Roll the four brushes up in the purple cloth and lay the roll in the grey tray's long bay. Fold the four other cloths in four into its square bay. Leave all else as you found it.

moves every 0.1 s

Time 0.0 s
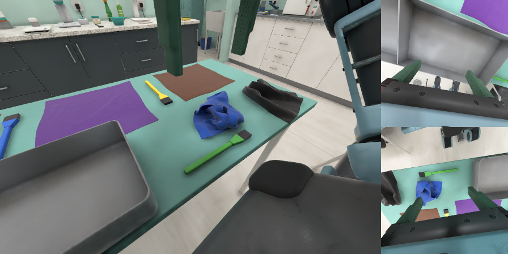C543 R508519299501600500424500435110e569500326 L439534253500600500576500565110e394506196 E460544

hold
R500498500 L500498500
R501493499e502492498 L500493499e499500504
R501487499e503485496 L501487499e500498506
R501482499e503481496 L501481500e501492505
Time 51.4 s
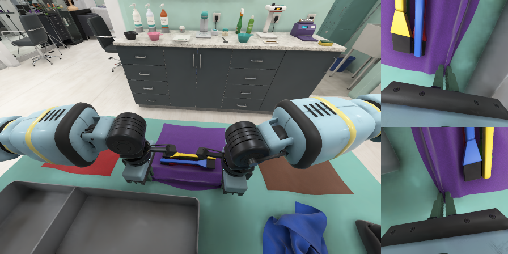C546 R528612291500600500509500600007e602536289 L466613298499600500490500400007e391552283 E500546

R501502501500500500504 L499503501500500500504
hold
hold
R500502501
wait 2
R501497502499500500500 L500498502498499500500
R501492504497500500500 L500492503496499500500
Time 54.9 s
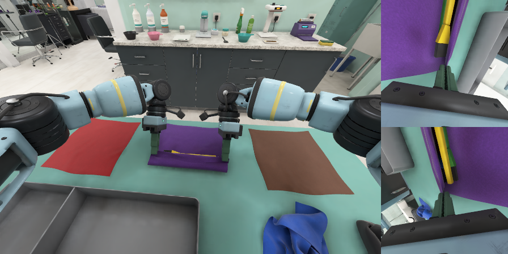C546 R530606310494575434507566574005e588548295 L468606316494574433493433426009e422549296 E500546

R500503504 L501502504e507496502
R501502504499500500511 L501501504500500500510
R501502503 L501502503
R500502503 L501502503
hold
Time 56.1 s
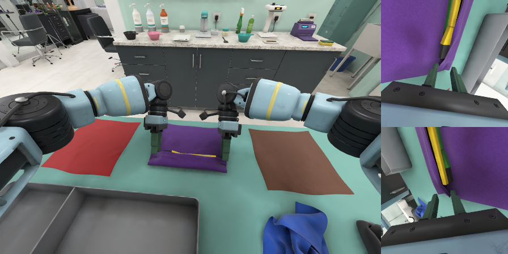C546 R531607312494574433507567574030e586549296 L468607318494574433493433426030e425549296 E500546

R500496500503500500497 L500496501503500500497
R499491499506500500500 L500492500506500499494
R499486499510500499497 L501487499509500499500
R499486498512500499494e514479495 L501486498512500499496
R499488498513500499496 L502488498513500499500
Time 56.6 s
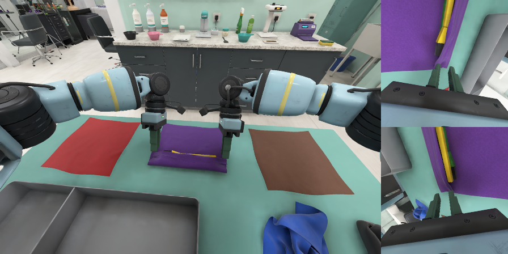C546 R530601311495584446507555583020e591543294 L468602318494584446492445417020e418543295 E500546

R499492498512501499494 L503492497513500498495
R496496498512500499500 L504497497512500498500
R495500497513500499494 L505500496512500498495
R493501495513500499500 L507501495512500499500
R491501495513500499500 L509501494513500499497e491490496
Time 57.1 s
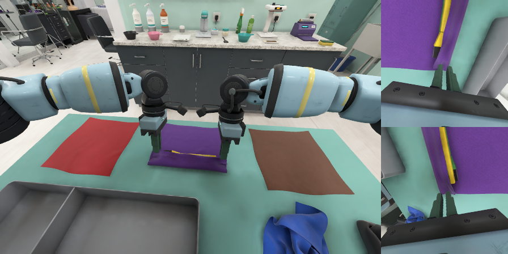C546 R527600309496594467509533594009e596536292 L472601316496594467491467406004e410538292 E500546

R489501494512500499500 L511502493513500498500e492489496
R488501494512500499500 L511502493512500498500
R488501496513500499500 L511501493512500499500
R489501497513500499503 L511501494512500499500
R490504498511500499503 L511505496511500498500
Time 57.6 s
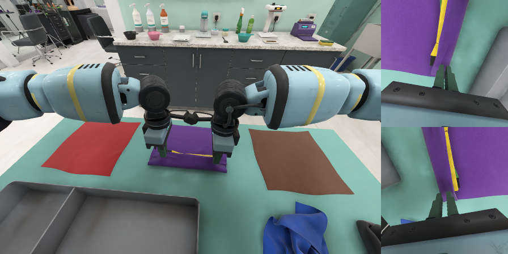C546 R521601307499600490509510599012e595532292 L478602313499599490490490401004e408534291 E500546

R491508499509500499497 L509508498510500498500
R493509500507500499500 L507509499508500499500
R496507500505500499497 L505507499505500500500
R498504500503500500500 L503504499
hold
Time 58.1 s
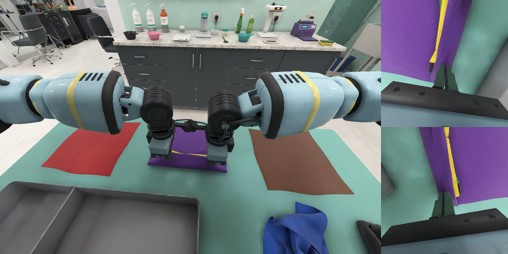C546 R519605307500600500509500600002e592531293 L481605312500600500490500400004e408534291 E500546

hold
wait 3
R500502500 L500502500
R500504501 L501504501501499500500
R501504505 L501505503
R502503508 L501503506
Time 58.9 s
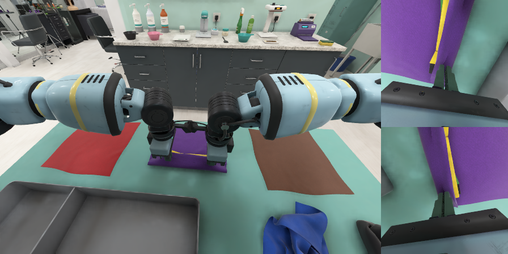C546 R519606308500600500509500600002e592532293 L481606313500600500491500400004e408535291 E500546

R502502509e497499501 L501501508
R501501510 L501500508
R500500510 L501500509500500499500
R501500510 L501501509
R501499510 L501500510500500500497
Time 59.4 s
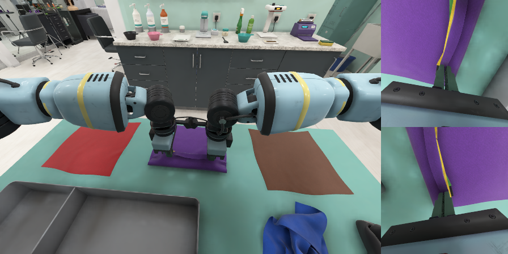C546 R519607313500600500509500600002e591533293 L481607318500600500491500400004e410536292 E500546

R501500510 L501500510
R501500510 L501500510500500500506
R501500510 L501500510e504497501
R501500510 L502500510
R501500510 L502499510
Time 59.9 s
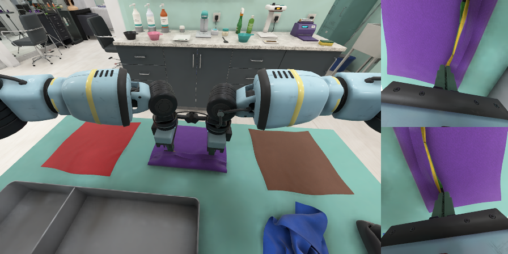C546 R520606318500600500509500600002e590533294 L482607323500600500491500400002e412535293 E500546

R501500510 L501500510
R501500510 L501500510
R501500509 L501501509
R501500508 L501500508
R500500506 L501500506
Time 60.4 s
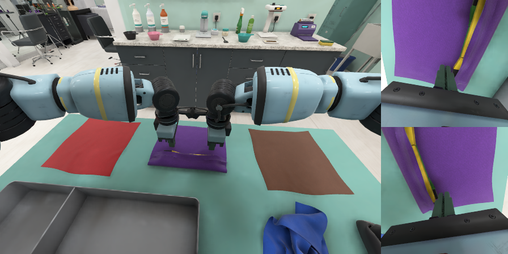C546 R521606323500600500509500600002e589534294 L482607328500600500491500400002e414536294 E500546

R500500504 L501500504
L500500502
hold
hold
R499495495500501499500 L499495496
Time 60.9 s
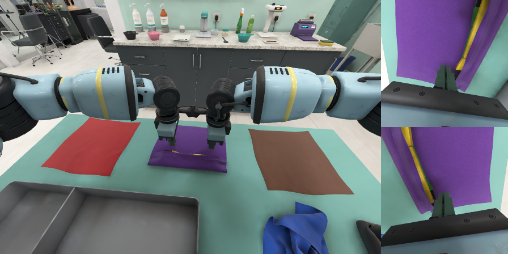C546 R521606324500600500509500600002e589534294 L482607329500600500491500400002e415537294 E500546

R499491489 L498490490500501500500
R498492480 L498491480
R497496473e505492497 L499496473e494497498
R497499473e503492498 L500499473e492494497
R498501476 L499501477
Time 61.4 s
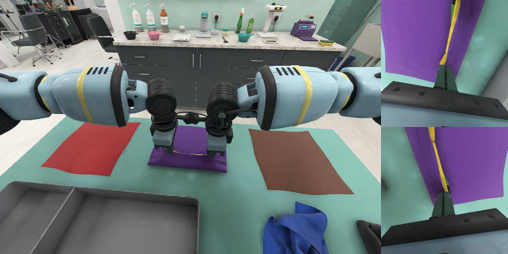C546 R519604313501600500510500599002e591531293 L482604317500600501490501400002e411534292 E500546

R499505485 L499505485
R500508493 L499509492
R500506498
L500502500
hold
hold
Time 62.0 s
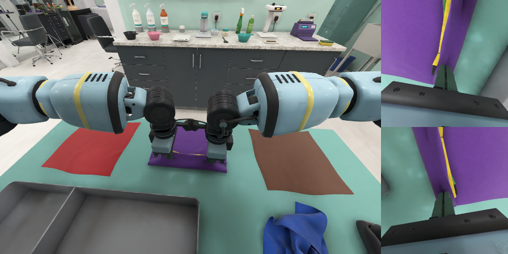C546 R519606309501600500510500599002e591531293 L482606314500600500490500400002e409535292 E500546

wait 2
L500501500
hold
L500502500
hold
L500501500
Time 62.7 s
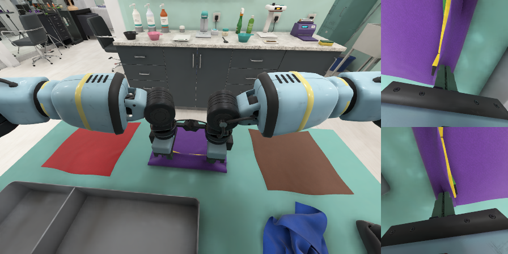C546 R519606309501600500510500599002e591531293 L482607314500600500490500400002e410535292 E500546

L500501500
L500502500
hold
L500501500
L500502500
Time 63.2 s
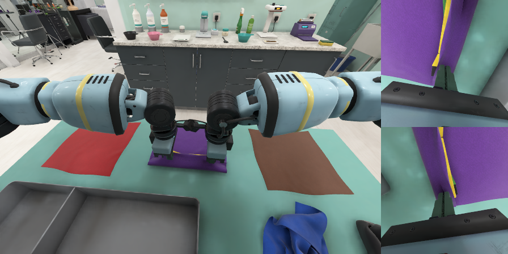C546 R519606309501600500510500599002e591531293 L482607314500600500490500400002e410535292 E500546

hold
L500500500
hold
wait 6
R500501500
R500502500
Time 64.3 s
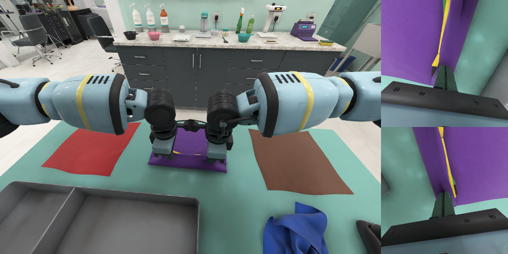C546 R519606309501600500510500599002e591531293 L482607314500600500490500400002e410535292 E500546

hold
R500501500
R500501500
R500502500
hold
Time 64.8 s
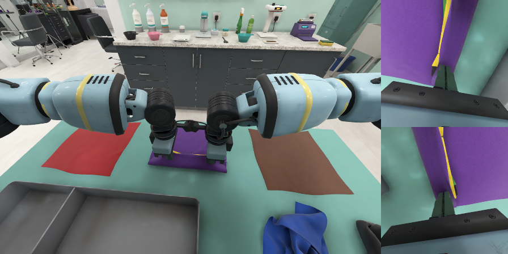C546 R519607309501600500510500599002e591532293 L482607314500600500490500400002e410535292 E500546

R500501500
R500501500
R500502500
hold
R500501500
R500500500 L500500500
hold
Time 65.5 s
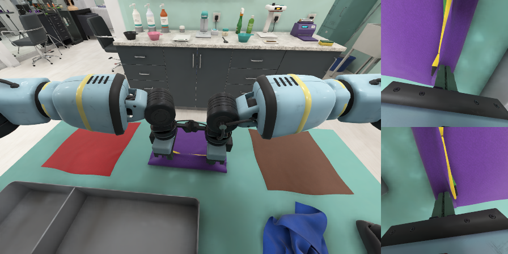C546 R519607309501600500510500599002e591532293 L482607314500600500490500400002e410535292 E500546

hold
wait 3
R500500503 L500500502
R501500505 L500500505
R501500506 L501500507
R501500507 L501500507
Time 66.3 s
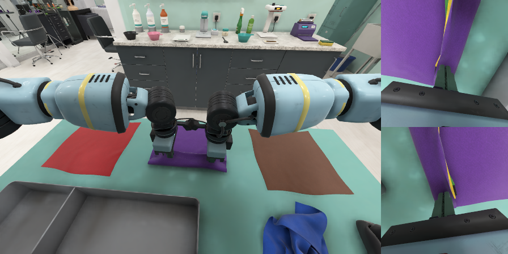C546 R519607311501600500510500599002e591532293 L482607316500600500490500400002e410536292 E500546

R501500508 L501500507
R501500508 L500501508
R501500507 L500500508
R501500506 L500500507
R501500504
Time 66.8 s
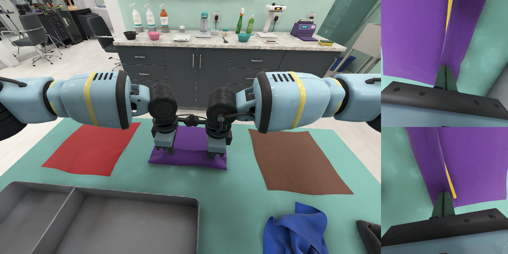C546 R520607315501600500510500599002e591533294 L482607320500600500490500400002e411536293 E500546

hold
hold
hold
hold
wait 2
R501490501 L500490501
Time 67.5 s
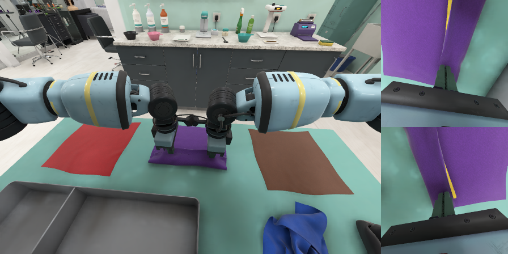C546 R520607315501600500510500599002e591533294 L482607320500600500490500400002e411536293 E500546

R501480502500498500506 L500481502500499500506
R504480506501492500500 L499482506500493500500
R506488510501487500508 L496488511501487500507
R507493513500485500500 L495492514501485500500e499492499
R507495513500484500504 L495495514500484500504
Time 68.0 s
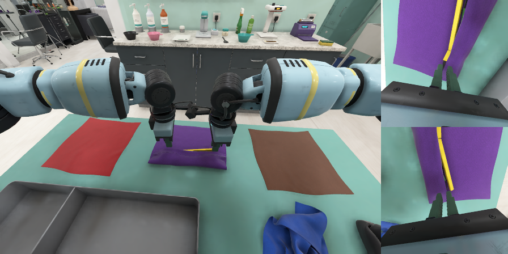C546 R522600319500600501494499600011e593530292 L480600324500600501506501400011e411532292 E500546

R507497512501484499500 L496497513500484500500
R507498513502484499503 L496498513501484500503
R506498513501484499500 L495498514501484499500
R506498513501484499503 L495499514501484499503
R506499512501484500500 L495499514501484500500
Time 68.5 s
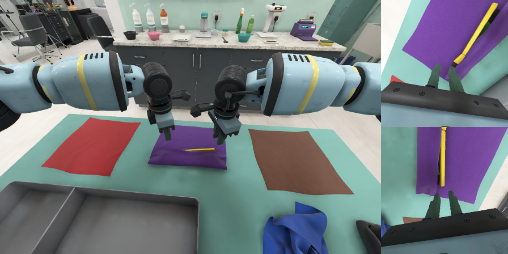C546 R526598326501600503464498593021e594531292 L478599332501600502535502406021e411532292 E500546

R506499512501485500503e501497499 L496499513501484500503
R506499513501485499500e499498500 L496499513501484500500
R505499513501484499500 L496499514501484499500
R505500513501484499500 L496500514501484499500e503498501
R506499514501484499500 L497499514501484499500
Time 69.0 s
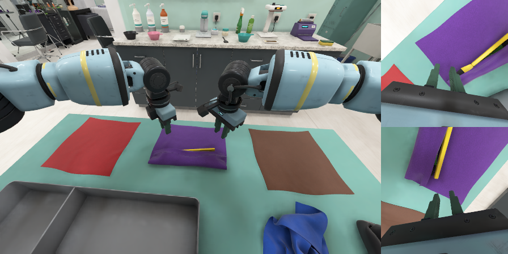C546 R529598333501600504438497579024e594531292 L476598339501600504562503421024e413532292 E500546

R505500513501484499500 L498500514501484500500
R505501513502484499500 L498501514501485499500
R505501514502485499500 L498501514502485499500
R505502514502485499500 L497502514502484499500
R504503515502484499500 L498503515502484499500
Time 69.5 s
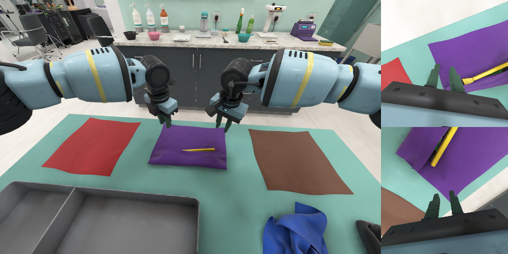C546 R532598340501600507418496557024e593533293 L474599347500600507582504443024e415533293 E500546

R504504515502484498500 L498504515502484498500
R504505515502484498500 L499505515502484498500
R504505515502484498500 L498505515502484498500e508501503
R504506515502485498500 L499506515502485498500
R504507514502485498500 L499506515502485498500
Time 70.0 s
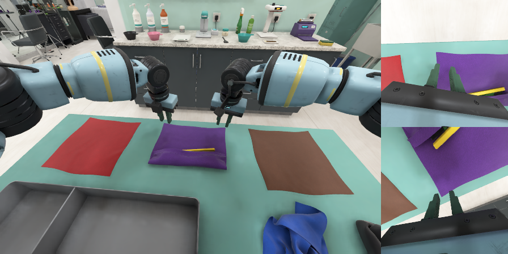C546 R534601348501599510405498530024e591536294 L473601355501599511595502470024e419535295 E500546

R503507513502486498500 L499507514502486498500
R502506512502488498500 L499506512502488499500
R501504509502491498500 L500505509502491499500
R501503506502494499500 L500503506501493499500
R501502503501497500500
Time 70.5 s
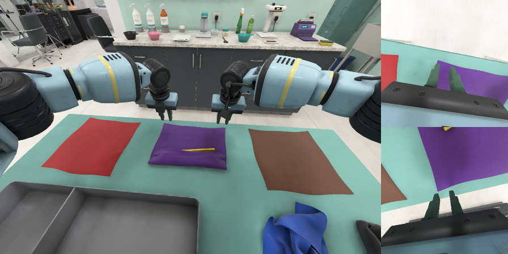C546 R535604354501599514401500510024e589538295 L473604360501599514599500490024e422537295 E500546

R501501501500499500500 L500500501
hold
hold
R498499499500504500500
R497499497499508501500
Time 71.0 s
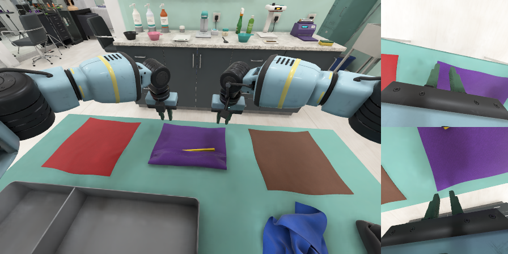C546 R534604354502599514401500513024e589538295 L473604360501599514600500490024e422537295 E500546

R496498495498511502500
R495498493497514502500
R494498493497516502500
R494499493497516502497e496496501
R494499493497516502500
